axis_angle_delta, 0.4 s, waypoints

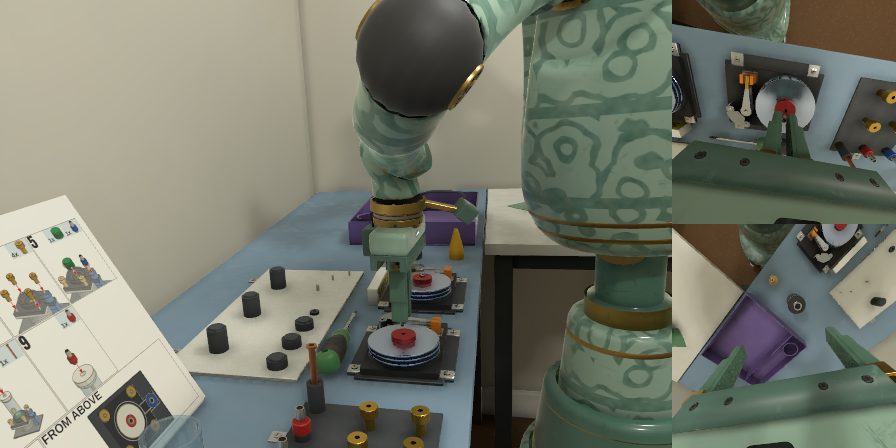R 434 -88 295, -1 3 -100, 15 99 2, 110. L 196 331 69, 1 0 -100, -35 94 0, 8. Base. Camera -216 918 380, 64 -73 -25, -76 -64 -7

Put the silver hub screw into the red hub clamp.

right position: 0.0 0.0 0.0
left position: -0.1 0.1 -0.6; rotation: 0.03 0.68 0.74 0.3; gripper: 0.0
base: 0.0 0.0 0.0
